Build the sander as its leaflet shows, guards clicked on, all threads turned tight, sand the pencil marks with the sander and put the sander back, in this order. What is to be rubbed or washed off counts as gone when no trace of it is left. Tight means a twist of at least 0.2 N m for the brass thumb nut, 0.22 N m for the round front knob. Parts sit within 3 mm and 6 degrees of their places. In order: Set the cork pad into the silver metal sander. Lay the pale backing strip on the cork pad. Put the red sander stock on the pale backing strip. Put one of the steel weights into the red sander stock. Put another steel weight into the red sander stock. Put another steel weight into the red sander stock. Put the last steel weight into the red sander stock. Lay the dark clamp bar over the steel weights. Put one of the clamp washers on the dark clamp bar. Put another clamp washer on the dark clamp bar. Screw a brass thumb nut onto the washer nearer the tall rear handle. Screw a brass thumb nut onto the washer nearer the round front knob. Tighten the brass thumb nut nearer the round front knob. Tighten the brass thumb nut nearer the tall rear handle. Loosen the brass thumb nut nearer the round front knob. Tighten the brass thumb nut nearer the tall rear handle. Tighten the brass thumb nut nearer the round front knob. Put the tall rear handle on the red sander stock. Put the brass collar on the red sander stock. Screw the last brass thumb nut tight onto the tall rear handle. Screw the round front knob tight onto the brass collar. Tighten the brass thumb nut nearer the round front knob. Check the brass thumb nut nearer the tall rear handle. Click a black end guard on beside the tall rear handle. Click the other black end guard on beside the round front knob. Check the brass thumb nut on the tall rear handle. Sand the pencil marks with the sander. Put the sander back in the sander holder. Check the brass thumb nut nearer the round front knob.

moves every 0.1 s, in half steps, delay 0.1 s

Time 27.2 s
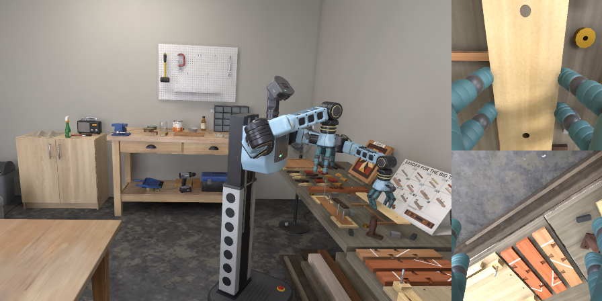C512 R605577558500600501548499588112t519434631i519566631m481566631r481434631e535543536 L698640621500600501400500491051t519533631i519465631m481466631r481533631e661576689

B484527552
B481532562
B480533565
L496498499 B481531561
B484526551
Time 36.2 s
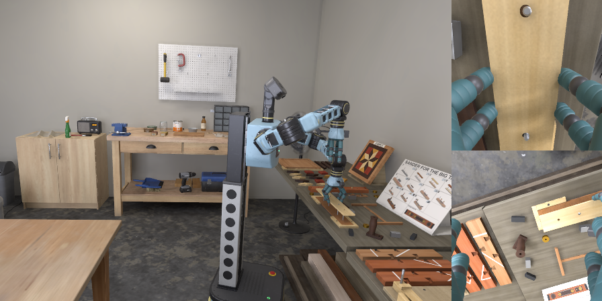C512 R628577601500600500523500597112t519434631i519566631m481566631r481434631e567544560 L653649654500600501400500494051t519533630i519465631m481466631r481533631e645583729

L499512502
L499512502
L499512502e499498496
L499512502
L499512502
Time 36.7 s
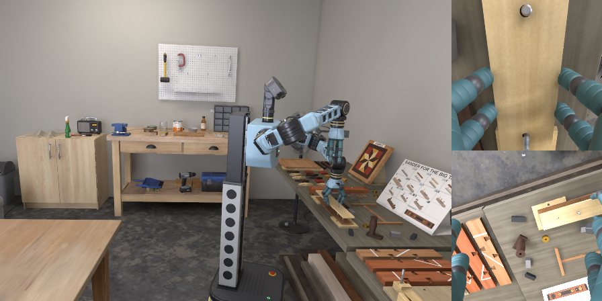C512 R628577601500600500523500597112t519434631i519566631m481566631r481434631e567543560 L653652654500600501400500494051t519533630i519465631m481466631r481533631e644583729

L499512502
L499514502
L499514502
L499514502t500474493m500541483
L499512502
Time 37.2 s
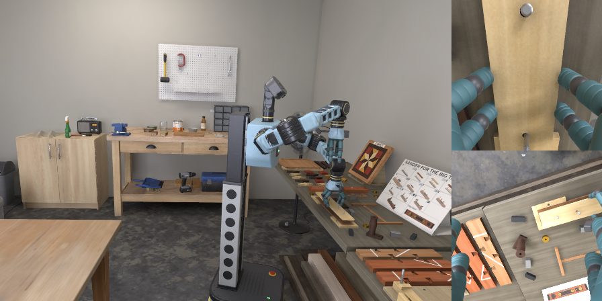C512 R628577601500600500523500597112t519434631i519566631m481566631r481434631e567543560 L653655654500600501400500494051t519533631i519465631m481466631r481533631e644585728

L499512502
L498512500
L498512500
L499512502
L499512502
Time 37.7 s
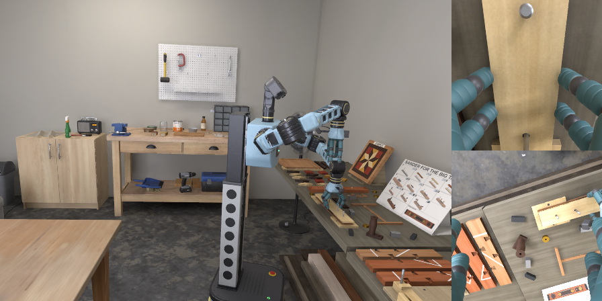C512 R628577601500600500523500597112t519434631i519566631m481566631r481434631e567543560 L653657654500600501400500494051t519533631i519465631m481466631r481533631e644586728

L499512502
L499514502
L499512502
hold
L499498502
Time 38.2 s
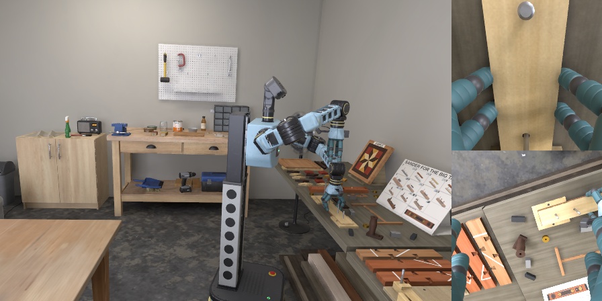C512 R627577601500600500523500597112t519434631i519566631m481566631r481434631e567543560 L653659654500600501400500493051t519533631i519465631m481466631r481533631e643587727

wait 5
Lt500477494i500536488m500536487r500465488
Lt500490498i500516497m500516497r500485497
Lt500501500i500499500m500499500r500501500
Lt500503500i500497500m500497500r500503500
Lt500504500i500496500m500496500r500504500
L499500502t500509500i500492500m500492500r500509500
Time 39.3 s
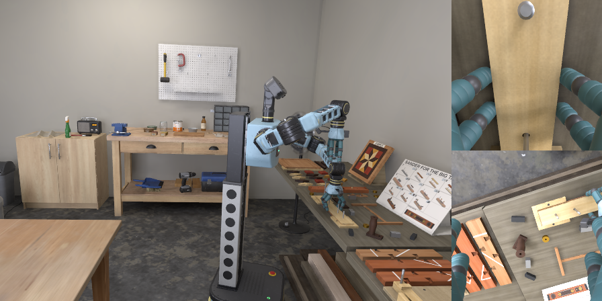C512 R628577601500600500523500597112t519434631i519566631m481566631r481434631e567543560 L653659654500600501400500493057t519536631i519462631m481463631r481536631e643587728

hold
Li500496500m500496500r500506500
Lt500501501r500502500
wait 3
L499490502t500502500i500498500m500498500r500502500
L499482502
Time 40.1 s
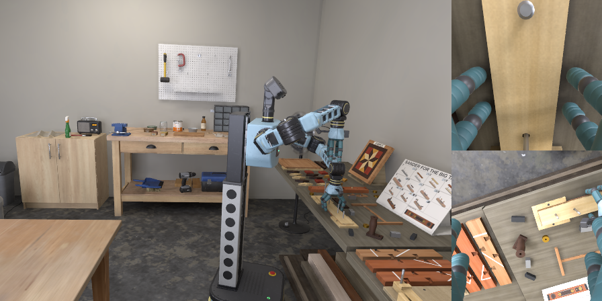C512 R628577601500600500523500597112t519434631i519566631m481566631r481434631e567543560 L653660654500600501400500493070t519543632i519457631m481457631r481543631e643587728

L499468502
L499454502
L499434502
L501414504498502500500
L510386514500512500500
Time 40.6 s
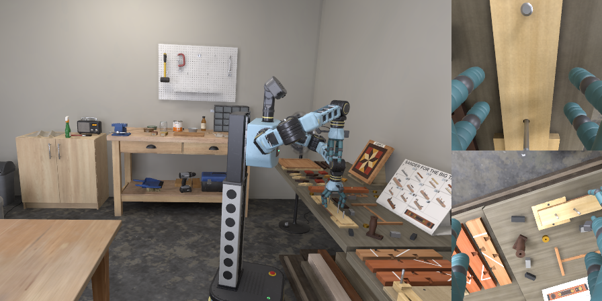C512 R628577601500600500523500597112t519434631i519566631m481566631r481434631e567543560 L653651654501600500400501494073t519545632i519455631m481455631r481545631e645583729

L522364530500526500500e514432534
L548376562500556500500
L575406595500584500500
L596448622500606502500
L604476639502614501500
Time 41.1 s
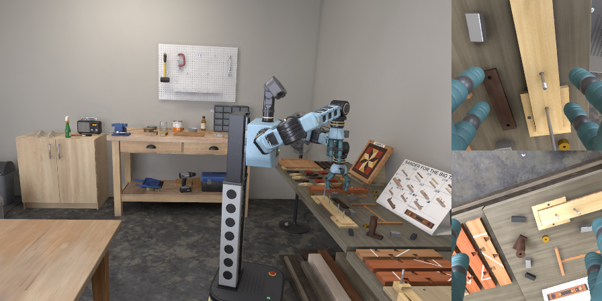C512 R627577601500600500523500597112t519434631i519566631m481566631r481434631e567543560 L661630663501600499403501525073t519545632i519455631m481455631r481545631e647573742

L602492654502608500500
L592494665502598500500e477488607
L578490674502580500500e466488613
L563482680502562500500e458482613
L552478685502548500500
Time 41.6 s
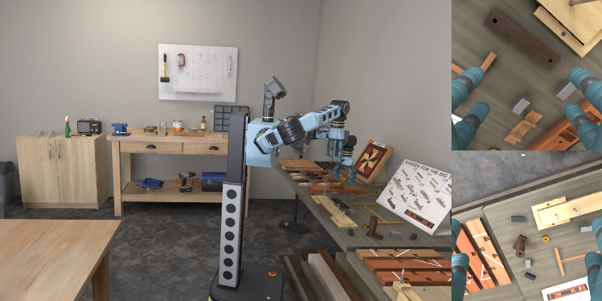C512 R628577601500600500523500597112t519434631i519566631m481566631r481434631e567543560 L680627694500600499440501580073t519545632i519455631m481455631r481545631e642570764

L544478687502540500500
L539496684502540500500
L536522672502546500500
L527566635502552500500
L519598592502554500500e479520524
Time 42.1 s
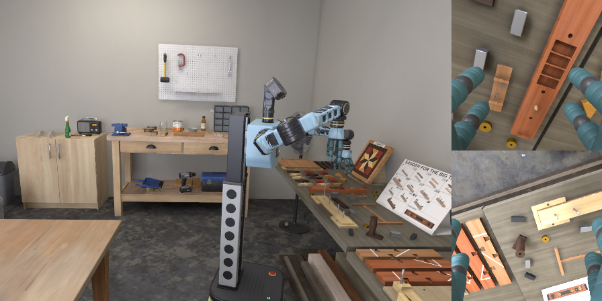C512 R628576601500600500523500597112t519434631i519566631m481566631r481434631e567544560 L689626729501600499467501594073t519545632i519455631m481455631r481545631e631571782

L508602549502546500500e493520506
L504584524502534500500e498520499
L498552509502520500500
hold
hold
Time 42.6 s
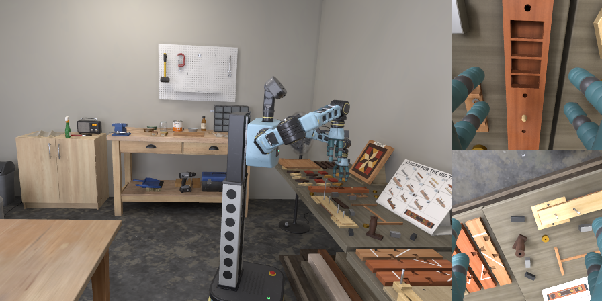C512 R628577601500600500523500597112t519434631i519566631m481566631r481434631e567543560 L691642738500600499493501600073t519545632i519455631m481455631r481545631e630574782

L498502500
hold
hold
L495526497
L493552496
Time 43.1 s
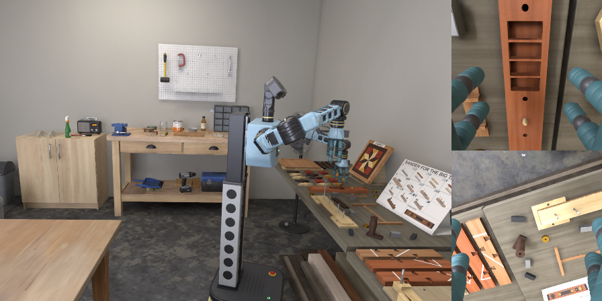C512 R628577601500600500523500597112t519434631i519566631m481566631r481434631e567543560 L691644738500600500493500600073t519545632i519455631m481455631r481545631e630575782

L493570496
L495572497
L496566499
L496560501
L496542501
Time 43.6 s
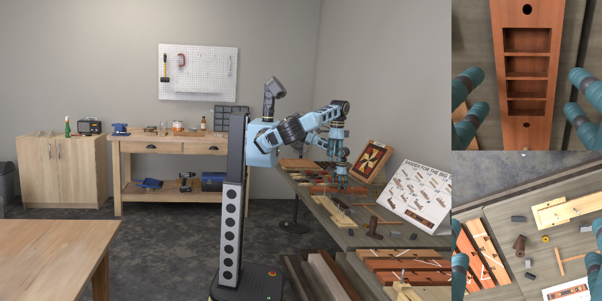C512 R628577601500600500523500597112t519434631i519566631m481566631r481434631e567543560 L690657737500600500493500600073t519545632i519455631m481455631r481545631e631580780

hold
hold
hold
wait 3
L500498498
L499498496
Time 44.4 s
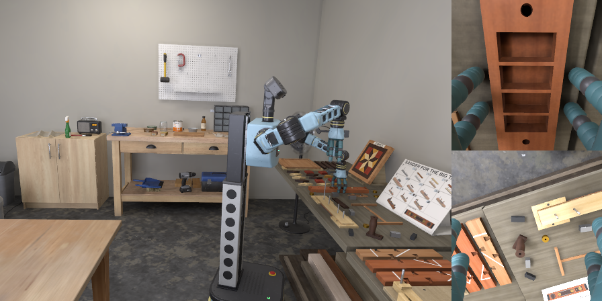C512 R628577601500600500523500597112t519434631i519566631m481566631r481434631e567543560 L690660737500600500493500600073t519545632i519455631m481455631r481545631e631581780

hold
hold
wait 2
Lt500489500i500511500m500512500r500488500
hold
Lt500489500i500511500m500511500r500488500
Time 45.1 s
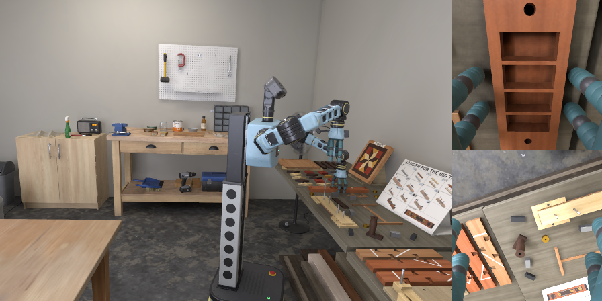C512 R628577601500600500523500597112t519434631i519566631m481566631r481434631e567543560 L690660737500600500493500600065t519540632i519459632m481459631r481541631e631581779

Lt500500499i500512500m500512500r500493500
Lt500499500i500501500m500501500r500499500
Lt500487497i500517496m500518496r500482496
Lt500474494i500533490m500533489r500464489
Lt500467489i500544481m500545480r500453480
hold
Li500544481
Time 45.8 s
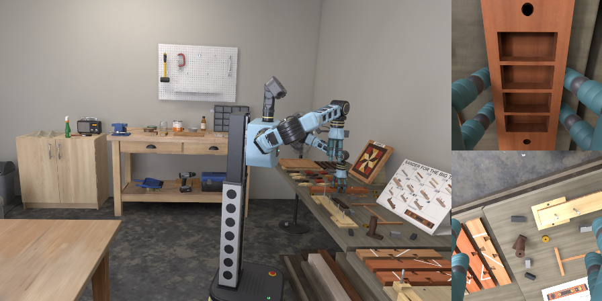C512 R628577601500600500523500597112t519434631i519566631m481566631r481434631e567543560 L690660737500600499493501600051t519533630i519466631m481467631r481534631e631581779

Lt500470490
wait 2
L498494500
L498488500
L498480500
L498474500
L498468500
L498462499502498500500
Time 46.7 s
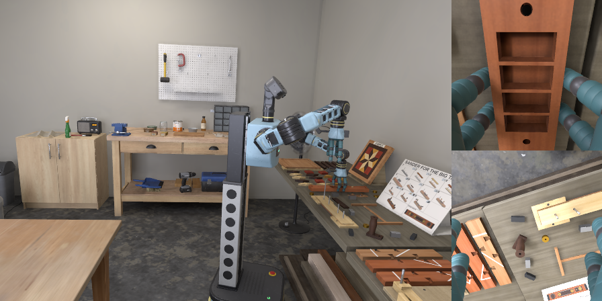C512 R628577601500600500523500597112t519434631i519566631m481566631r481434631e567543560 L690657737500600500493500600051t519533630i519466631m481467631r481534631e631580780

L501444489500492500500e506480499
L506430476500484500500e511472493
L515430451500468500500
L523436426500454500500
L529446410500444500500
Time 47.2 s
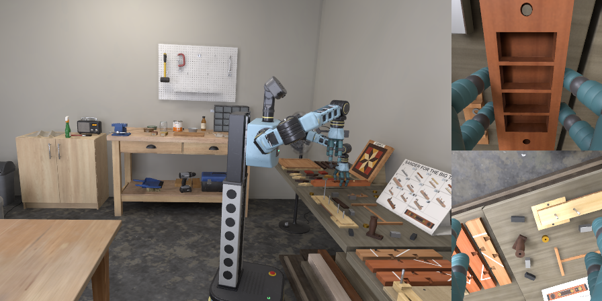C512 R628576601500600500523500597112t519434631i519566631m481566631r481434631e567543560 L692646731500600500479500598051t519533630i519466631m481467631r481534631e633576778

L531450402500440500500
L531452400500438500500
L528452398500438498500
L524452395500438498500
L518452390500440498500
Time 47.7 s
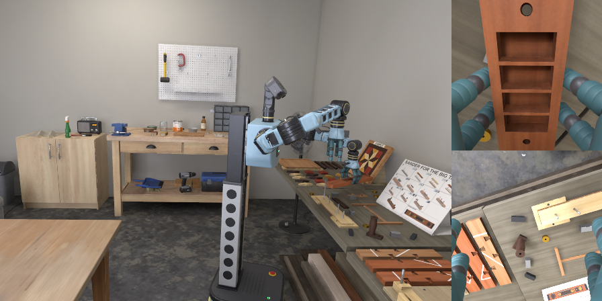C512 R628577601500600500523500597112t519434631i519566631m481566631r481434631e567543560 L699637711500600500441500581051t519533630i519466631m481467631r481534631e642574762

L511454386500440498500
L501456380500440498500e523484402
L486458376500440498500e521480400
L472458371498442499500e512482406
L458464370498446499500e507488410
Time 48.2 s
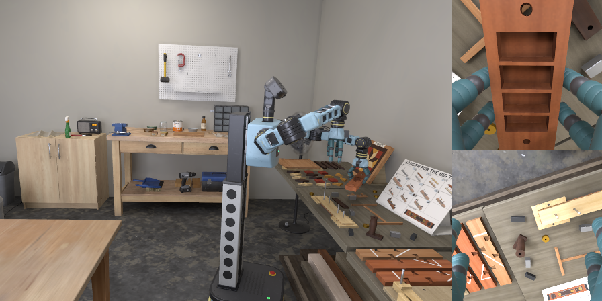C512 R628577601500600500523500597112t519434631i519566631m481566631r481434631e567544560 L699629687500600500413500550051t519533630i519466631m481467631r481534631e647571743

L446466371498450499500e502490415
L436472376500454500500e496488417
L429474378500458500500
L425476380500460500500
L423476381498460500500
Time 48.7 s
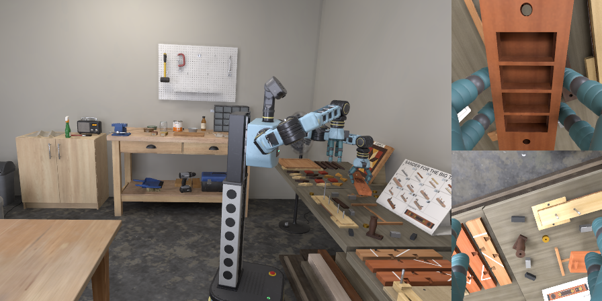C512 R628577601500600500523500597112t519434631i519566631m481566631r481434631e567543560 L687624662500600501402500519051t519533630i519466631m481467631r481534631e646569727

L426476384498462499500
L429480390498464499500
L444492415498470499500
L461506442498478500500
L479510472
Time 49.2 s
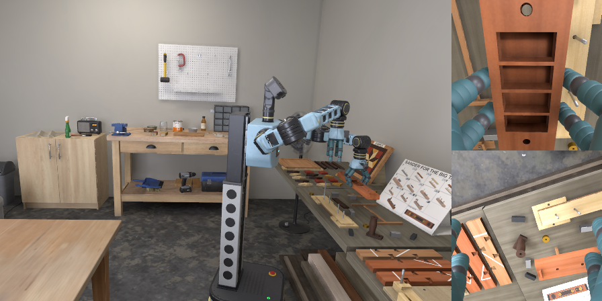C512 R628577601500600500523500597112t519434631i519566631m481566631r481434631e567543560 L675621641500600500400500496051t519533630i519466631m481467631r481534631e642569711

hold
hold
hold
hold
hold
hold
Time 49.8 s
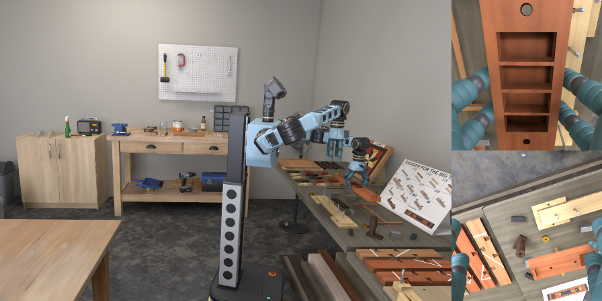C512 R628577601500600500523500597112t519434631i519566631m481566631r481434631e567543560 L674623640500600500400500494051t519533630i519466631m481467631r481534631e641570710

L497498505t500471491i500544480m500545479
hold
hold
hold
L476496518e512494522
L454496532
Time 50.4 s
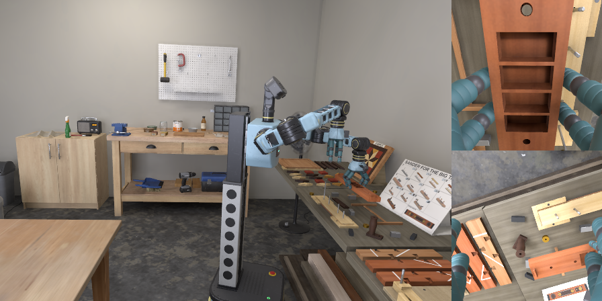C512 R628577601500600500523500597112t519434631i519566631m481566631r481434631e567543560 L673623640500600499400500494051t519533630i519466631m481467631r481534631e642570711

L435498545
L428498551
L424500552
L426500551
L431502546e509502553
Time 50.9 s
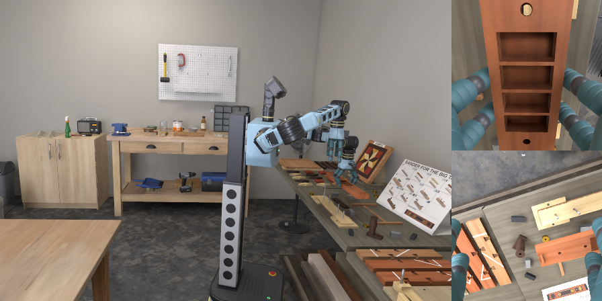C512 R628577601500600500523500597112t519434631i519566631m481566631r481434631e567543560 L660623649501600499400501494051t519533630i519466631m481467631r481534631e646570725

L442504539
L460502529
hold
hold
hold
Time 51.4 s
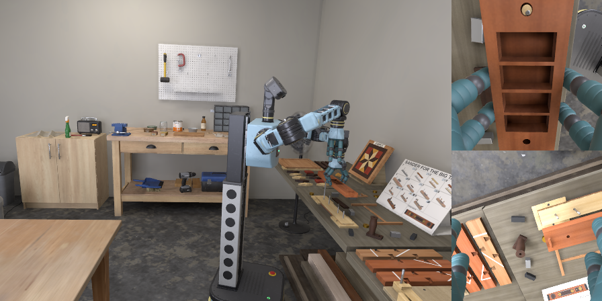C512 R628577601500600500523500597112t519434631i519566631m481566631r481434631e567544560 L653624654501600499400501494051t519533630i519466631m481467631r481534631e647571731

hold
L499498502
L499502502
L499506502
L499510502
L499510502
L499512502
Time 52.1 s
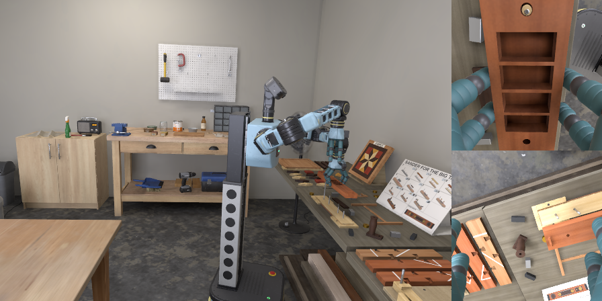C512 R628577601500600500523500597112t519434631i519566631m481566631r481434631e567544560 L653625654500600499400500494051t519533630i519466631m481467631r481534631e646571731

L497510503
hold
L499502502
L499500502500498500500
hold
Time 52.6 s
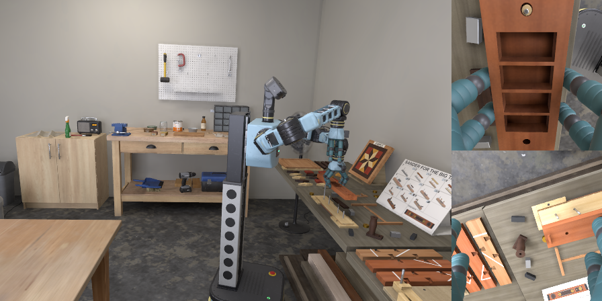C512 R628577601500600500523500597112t519434631i519566631m481566631r481434631e567544560 L653627654500600499400500494051t519533630i519466631m481467631r481534631e646572731

hold
hold
L499518502
L499538502
L499558502
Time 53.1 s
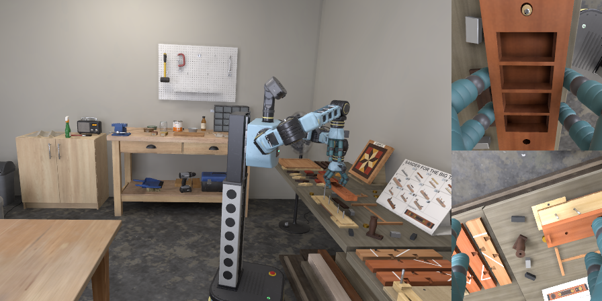C512 R628577601500600500523500597112t519434631i519566631m481566631r481434631e567544560 L653630654500600500400500493051t519533630i519466631m481467631r481534631e646573731

L499564502
L499560502
L497552503500502500500
L497534503
hold
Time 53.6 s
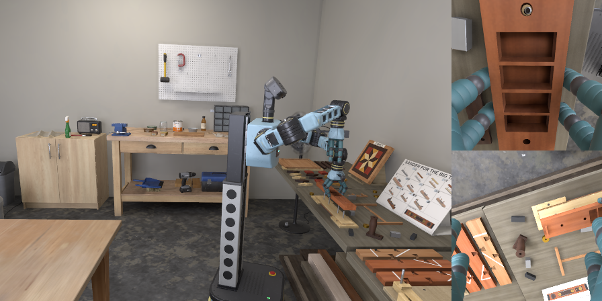C512 R628577601500600500523500597112t519434631i519566631m481566631r481434631e567544560 L653641654500600500400500494051t519533630i519466631m481467631r481534631e645579730

hold
L499500502
hold
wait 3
L498500500
L498504500
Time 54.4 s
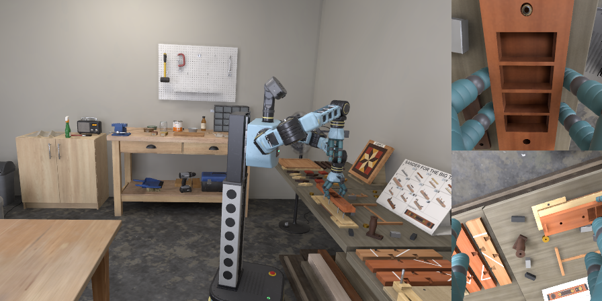C512 R628577601500600500523500597112t519434631i519566631m481566631r481434631e567544560 L653642654500600500400500494051t519533630i519466631m481467631r481534631e645580730

L499508502
L499510502
L499510502
L499510502
L499510502
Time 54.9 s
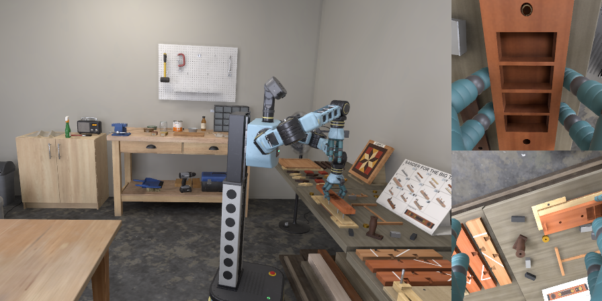C512 R628577601500600500523500597112t519434631i519566631m481566631r481434631e567544560 L653645654500600500400500494051t519533630i519466631m481467631r481534631e645581730

L499510502
L499512502
L499512502t499471492i501544480m501545479r501456481
L499512502
L499510502e500498498
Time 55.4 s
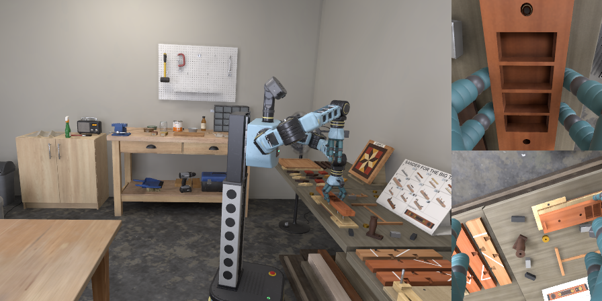C512 R628577601500600500523500597112t519434631i519566631m481566631r481434631e567544560 L653648654500600500400500494051t518534630i519466631m481467631r481534631e645582729

L499510502
L499510502
L499510502
L499510502
L499510502
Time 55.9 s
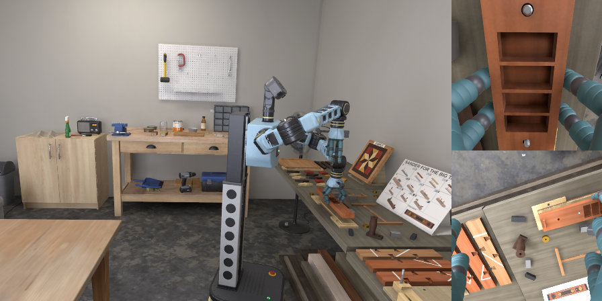C512 R628577601500600500523500597112t519434631i519566631m481566631r481434631e567543560 L653650654500600500400500494051t518534630i519466631m481467631r481534631e645583729

L499510502
L499510502
L499510502
L499510502
L499512502
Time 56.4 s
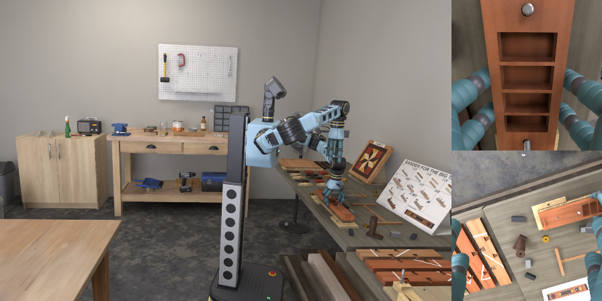C512 R628577601500600500523500597112t519434631i519566631m481566631r481434631e567543560 L653653654500600500400500494051t518534630i519466631m481467631r481534631e644584729

L497512503
L497512503
L499510502
L499508502
L499506502
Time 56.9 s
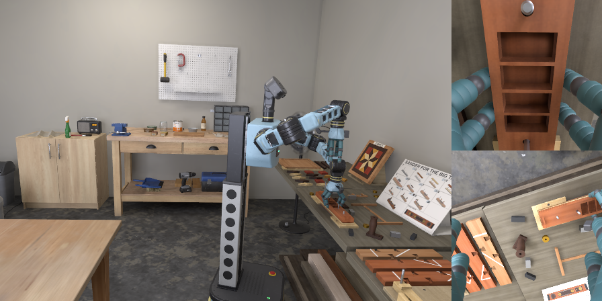C512 R628577601500600500523500597112t519434631i519566631m481566631r481434631e567543560 L653656654500600500400500494051t518534630i519467631m481467631r481534631e644585729

hold
L499496502
hold
hold
hold
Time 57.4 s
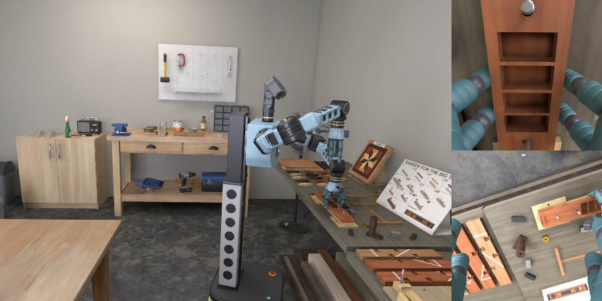C512 R628577601500600500523500597112t519434631i519566631m481566631r481434631e567543560 L653656654500600500400500494051t518534631i519467631m481467631r481534631e644585729

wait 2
L498500500t500475494i500538485m500539484r500461485
Lt500489498i500517496m500518496r500482496
Lt500501500i500499500m500499500r500501500
Lt500503500i500497500m500497500r500503500
Lt500505500i500496500m500496500r500505500
Lt500508500i500492500m500492500r500508500
Li500492500m500492500
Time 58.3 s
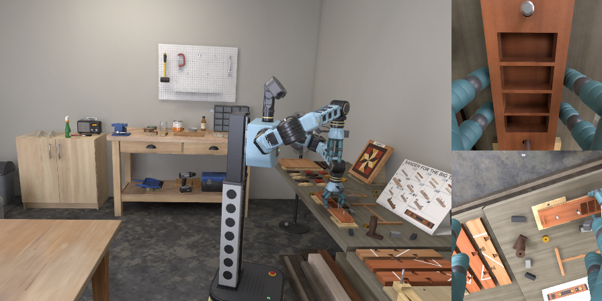C512 R628577601500600500523500597112t519434631i519566631m481566631r481434631e567543560 L653656654500600500400500494059t518538631i519463631m481463631r481538631e644585728

Li500495500m500495500r500505500
Lt500501500r500502500
hold
L499498502
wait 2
L499490502t500494500i500505500m500505500r500495500
L499482502
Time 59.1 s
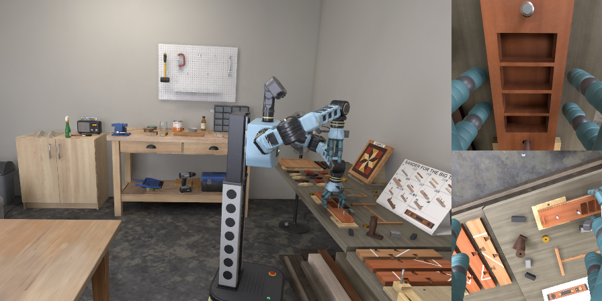C512 R628577601500600500523500597112t519434631i519566631m481566631r481434631e567543560 L653656654500600500400500494069t518542631i519457631m481457631r481543631e644585729

L499468502t500494500i500505500r500495500
L499456502500502500500t500499500i500501500m500501500r500499500
L507444502500518500500t500492500i500512499m500512499r500488499
L518434500500540500500t500499500i500503500m500503500r500497500
L536422497500568500500t500492500i500512499m500511499r500488499
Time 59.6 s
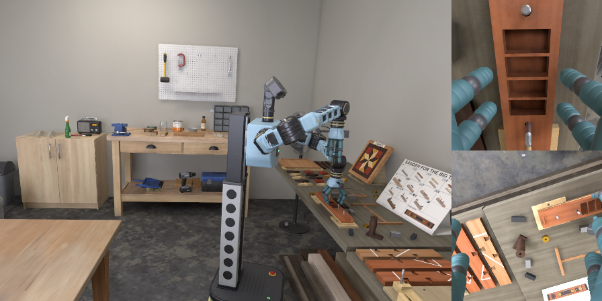C512 R628577601500600500523500597112t519434631i519566631m481566631r481434631e567543560 L654647654500600500400500502050t518534631i519467631m481467631r481533631e645582729

L550414496500590500500t500503500i500497500m500497500r500503500
L560416502500606500500e506454490
L564426511500614498500e505456497
L564448527500618498500e506464507
L564470544501618498500
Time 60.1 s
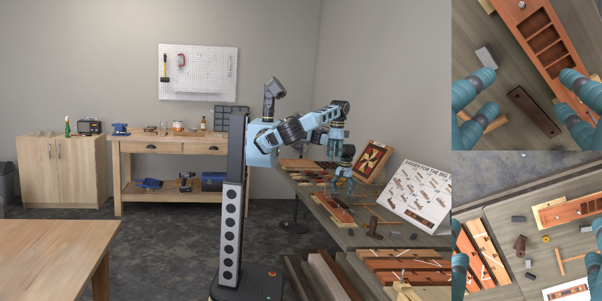C512 R628577601500600500523500597112t519434631i519566631m481566631r481434631e567543560 L665632654500600499424500565055t518536631i519465631m481465631r481536631e646573729

L563494563502618500500
L561510573502618500500
L559520582500618500500
L558524585500618500500
L558526586500618498500e498504552
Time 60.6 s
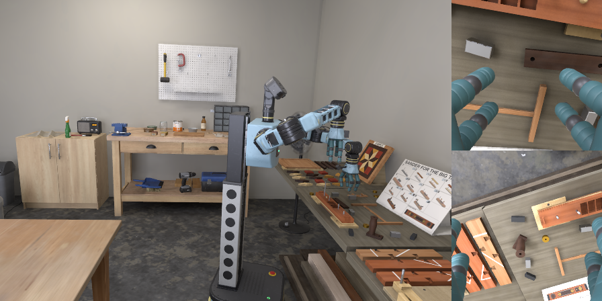C512 R628577601500600500523500597112t519434631i519566631m481566631r481434631e567544560 L678633668500600500495500600056t518536631i519464631m481464631r481536631e647573738

L558526586501618498500
L558526586501618498500
L558526586502618500500
L558526586502618500500
L556526585502618500500
